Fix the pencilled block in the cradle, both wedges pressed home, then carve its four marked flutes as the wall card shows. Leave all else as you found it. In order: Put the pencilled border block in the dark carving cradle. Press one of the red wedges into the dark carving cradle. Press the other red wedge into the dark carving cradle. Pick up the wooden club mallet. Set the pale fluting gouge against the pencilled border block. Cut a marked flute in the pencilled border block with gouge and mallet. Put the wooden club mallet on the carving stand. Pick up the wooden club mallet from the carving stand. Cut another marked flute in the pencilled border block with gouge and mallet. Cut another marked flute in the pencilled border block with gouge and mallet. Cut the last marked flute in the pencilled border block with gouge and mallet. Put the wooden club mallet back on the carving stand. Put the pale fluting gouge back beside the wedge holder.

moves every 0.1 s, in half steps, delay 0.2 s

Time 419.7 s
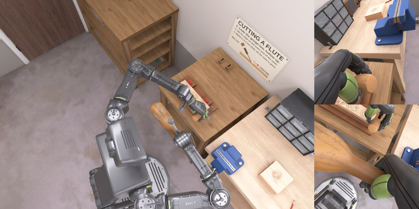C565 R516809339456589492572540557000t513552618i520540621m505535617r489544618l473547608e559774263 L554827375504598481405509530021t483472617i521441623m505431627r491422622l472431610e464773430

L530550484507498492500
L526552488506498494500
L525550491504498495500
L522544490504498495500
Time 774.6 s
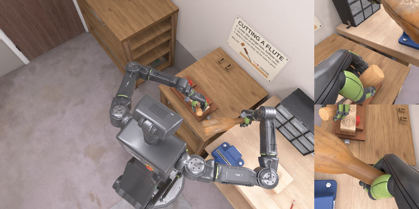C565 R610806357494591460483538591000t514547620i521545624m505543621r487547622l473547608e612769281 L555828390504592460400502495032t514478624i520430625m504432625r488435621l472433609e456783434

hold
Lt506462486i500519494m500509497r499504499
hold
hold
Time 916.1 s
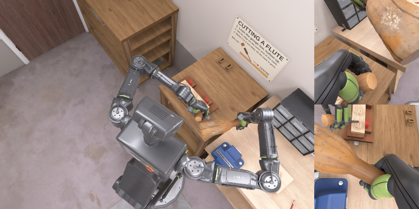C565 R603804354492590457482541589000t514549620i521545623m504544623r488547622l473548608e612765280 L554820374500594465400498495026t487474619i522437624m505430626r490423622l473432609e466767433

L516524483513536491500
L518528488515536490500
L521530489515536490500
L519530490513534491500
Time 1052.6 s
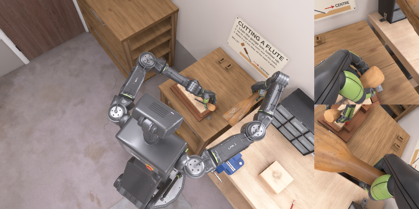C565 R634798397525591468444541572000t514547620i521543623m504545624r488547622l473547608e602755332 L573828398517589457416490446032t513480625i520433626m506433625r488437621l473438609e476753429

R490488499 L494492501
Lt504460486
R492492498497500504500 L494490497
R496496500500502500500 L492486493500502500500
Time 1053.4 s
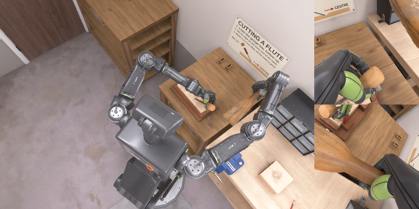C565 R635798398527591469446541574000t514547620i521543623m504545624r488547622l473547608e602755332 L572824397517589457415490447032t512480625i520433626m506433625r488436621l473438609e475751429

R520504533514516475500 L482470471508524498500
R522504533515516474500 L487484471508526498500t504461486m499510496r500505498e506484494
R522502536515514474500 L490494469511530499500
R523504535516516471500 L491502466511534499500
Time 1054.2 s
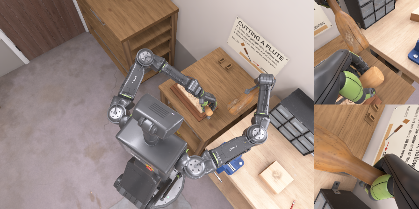C565 R647802413559578480482537591000t514547620i521543623m504545624r488547622l473547608e604758328 L567818386504593464402496480032t511480625i520433626m505433625r488436621l473438609e475745428

R482506487514514476500 L489504467512534498500
R472508474514514476500 L491508466512536498500
R468508470513512477500e513508470 L494512472512536498500
R470508473512510480500e508508477 L497516477512536498500t503461486
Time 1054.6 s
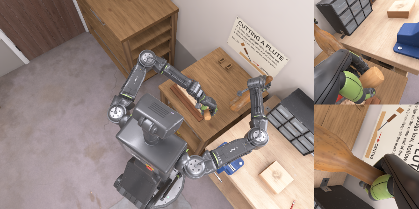C565 R648804415573566482499528596000t514547620i521543623m504545624r488547622l473547608e606760324 L566819380497596472400498506032t511480625i520433626m505433625r488436621l473438609e478748427

R476504481509508486500e504510491 L498520483512536498500
R482500487505506493500e503508496 L499522485511534499500
R489496492504504498500e498504501 L501522486512534498500
R493496495503502501500e499502503 L501524486512536498500
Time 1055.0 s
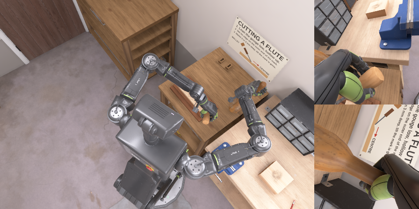C565 R643807409582555482509518598000t514547620i521543623m504545624r488547622l473547608e609763318 L565823375492598483406498533032t510480624i520433626m505433625r488436621l473438609e482753426

Re499500503 L501524486512536498500
L501526486512536498500
L502528487512534498500
L503530489511530499500
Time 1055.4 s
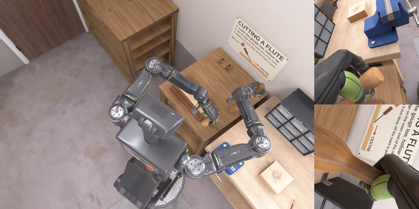C565 R642807408583553482512515598000t514547620i521543623m504545624r488547622l473547608e609763318 L566829373489599493417495556032t510480624i520433626m505433625r488436621l473438609e487760424

L505538493511526499500
L506546494508522498500e524532478
R496494500501500502500 L507548496508520498500
L509542500505516497500
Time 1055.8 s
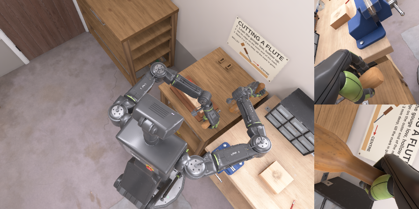C565 R642807408583553482512515598000t514547620i521543623m504545624r488547622l473547608e609763318 L568836371490599504432490573032t510480624i520433626m505433625r488435621l473438609e492766420

L506534499504512498500e511542483
L502522499504508498500e507538487
L499512498e504526491
Lt506461486
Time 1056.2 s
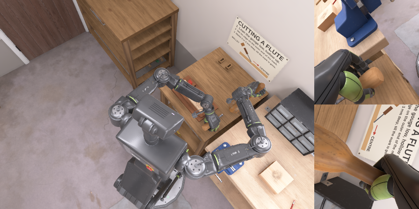C565 R642807408583553482512515598000t514547620i521543623m504545624r488547622l473547608e609763318 L570846371492599509442488580032t510480624i520433626m505433625r488435621l473438609e496774416

hold
hold
L497496499
hold
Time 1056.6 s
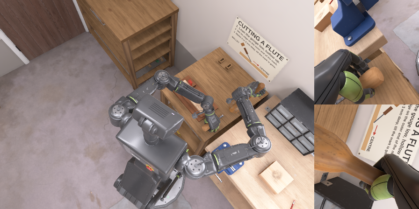C565 R642807408583553482512515598000t514547620i521543623m504545624r488547622l473547608e609763318 L571848371492599510443488581032t510480624i520433626m505433625r488436621l473438609e496777415

R498494501 L497498499
R499496503 L497500499
R499496503
hold
hold
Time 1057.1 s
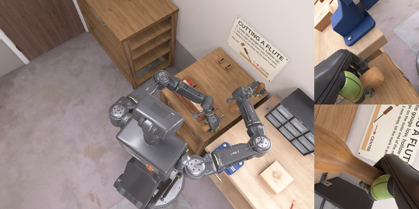C565 R642807409583553482512515598000t514547620i521543623m504545624r488547622l473547608e609763318 L571849371492599510443488581032t510480624i520433626m505433625r488436621l473438609e496777415

hold
R495502498 L496504500
R496510497500500500500t511527485i496476484m501492495 L496512500e501522493
R496508497t504509496i498491495m500497498 L497518499e500530491
R495506498t500499500i500501500m500501500r500501500l500501500 L497518499e500530491
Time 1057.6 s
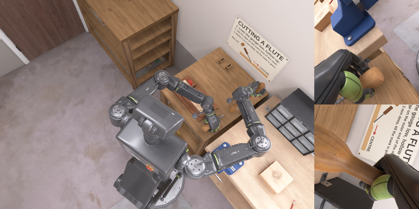C565 R643808409583553482512515598000t514547620i521543623m504545624r488547622l473547608e609764318 L571849371492599510443488581032t510480624i520433626m505433625r488436621l473438609e496777415

R492510498497500504500t500497500i500503500m500503500r500504500l500503500 L497514499e500526491
R488516499t500495501i500504500m500505500r500506500l499505500 L497508499e499520494
R486520499495498503500t501485504i501516502m499513501r500513500l499514501 Le500512496
R485520497495498503500t502479505i499519502r500512500l499511501 Lt504469491i500518494m500508497r501504499
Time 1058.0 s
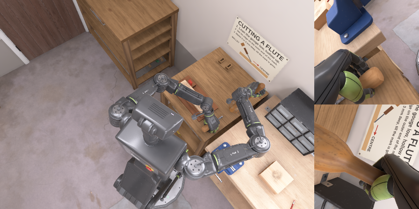C565 R642809409583553482512514598000t513547619i522545623m504547624r488548622l473548608e609764318 L571853371492599510443488581032t510480624i520433626m505433625r488436621l473438609e496783414

R484520495496498505500t502472506i500516503m499512503l501509501 Lt501489498i500506498m500503499r500501500
R484518495496498505500t501484502i499505501m501505501l501505500 Lt500501500i500499500m500499500r500499500l500499500e500512496
R486514496496498502500t500499501 L496498502500502500500t500503500i500497500m500497500r500497500l500496500
R487512498496498502500t500507500i499498500 L496498502499502498500t500504499i500495500m500495500r500495500l500494500e495518496
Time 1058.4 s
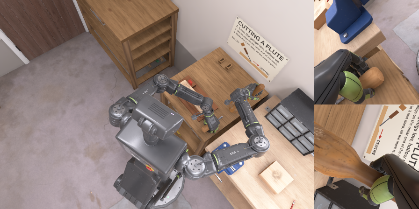C565 R640814408582554482510518598018t515528624i521563625m503559625r488561622l472561609e608766319 L571854371492599510443488581033t510481624i520433626m505433625r488435621l473438609e495784414

Rt500509500 L496498502498502496500t503512499i500484499m500484500r500486500l500480500
Rt500508500i500495500m500495500r500495500l500495500 L497498499498502496500t504510500i500485500r500485501l499483500
Rt500501500 L497496499498504496500t504505500i500491500m499491500r500488500l501488499
Rt500498500i500495500m500495500r500494500l500495500 L498496501497504495500t502499500r500494500l500494499
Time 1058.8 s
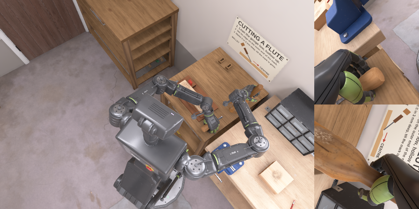C565 R638817408581555482508520598018t515528624i521562625m504562625r488562622l472564609e608767319 L571854371494599509444489582048t511488624i520425625m505425625r488428621l473428610e494788414

Ri500495500m500495500r500494500l500495500 L497498504496504493500t501498500l500496500
Ri500495500m500495500r500494500l500495500 L497498504496506493500i501500500
Ri500495500m500495500l500495500 L497496504496506493500
Rt500508498i500497498m500499499 L497496504494506494500
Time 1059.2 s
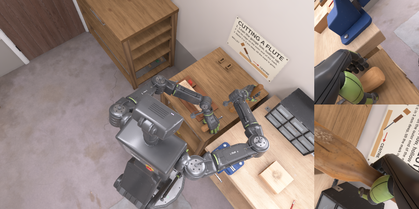C565 R638817408581555482508520598012t515529624i521556626m504555625r488555622l472558609e608767319 L571854371497600507446493584061t514492624i520416625m504416625r488416621l473414609e492789415

Rt502525492i499489495m501495497 L497496504493508492500
Rt505540481i498481490m501490495r500498500l501499500 L496498505495508491500
Rt507542472i498477486m501488493r500496500l501497500
Rt506532480i498479488m500492495
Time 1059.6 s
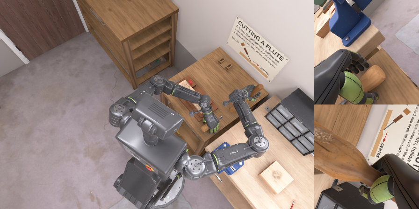C565 R638817408581555482508520598000t515538622i521549623m504550624r488551622l472553609e608767319 L571853372503600503450499587061t515491624i521416626m504416625r488416621l473413609e490791415

Rt507533476i497476485m501491494
Rt508532477i497475485m502492495
Rt508534477i497473485m502490495l500499500
Ri497473485
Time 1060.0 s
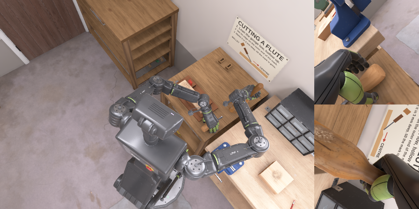C565 R638817408581555482508520598000t514547619i521550624m503546622r488547622l473550609e608767319 L571853373505600502452501588061t515491624i521416626m504416625r488416621l473413609e489792416

Ri497472484m501489494
R494496501t506530482i497474486m500490495
Rt505524487i497477489m500492497
Rt504518492i498481492m500495498
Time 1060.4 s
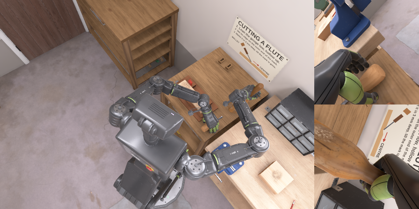C565 R638817408582555482508520598000t515547620i521550625m505546623r488547622l473549609e608767319 L571853373505600502452501588061t515491624i521416626m504416625r488416621l473413609e489792416

Rt504523488i497478489m501494496
Rt505528484i497475487m501493495
Rt506534478i497471484m500490494 Lt500494500i500505500m500505500r500504500l500505500
Rt507538473i496470482m500489493 L495498498500498500500
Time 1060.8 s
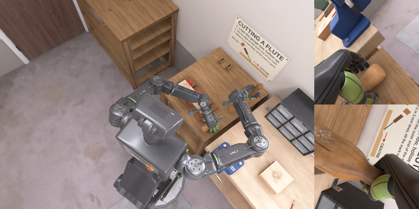C565 R638817408582555482508520598000t515545621i521551626m505545624r488547622l473549609e608767319 L571853373505600502452501588061t515491624i521416626m504416625r488416621l473413609e489792416

Ri496470482 Lt500494500i500505500m500505500r500505500l500504500
Ri496469482 L493498499500498500500t500496500i500505500m500505500r500505500l500504500
Rt508537475 Lt500496500i500505500m500505500r500505500l500504500
Lt500496500i500505500m500505500r500505500l500504500
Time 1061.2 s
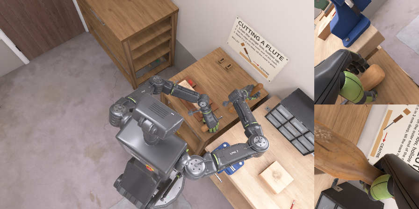C565 R638817408582555482508520598000t514547620i521549625m504544623r488547622l473549609e608767319 L571854372505600502451501587050t515486624i521421626m504421625r488420622l473418609e489792416

Ri496468481 Lt500496500i500506500m500505500r500505500l500504500
L497498499t500497500i500506500m500505500r500505500l500504500
Lt500497500i500506500m500505500r500505500l500504500
Lt500501500i500500499m500505500r500505500l500504500
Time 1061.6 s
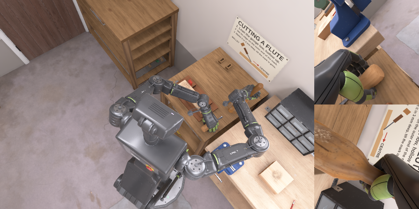C565 R638817408582555482508520598000t515547620i522550625m504544623r488547622l473549609e608767319 L571854372505600502451501587039t515481624i521427626m504427625r488426622l473423609e489792416

Lm500505500r500505500l500504500
Lt501492499i499506499m500501499r500506500l500508500
Lt502476495i499514498m500504498
Lt503464489i499519495m500508497
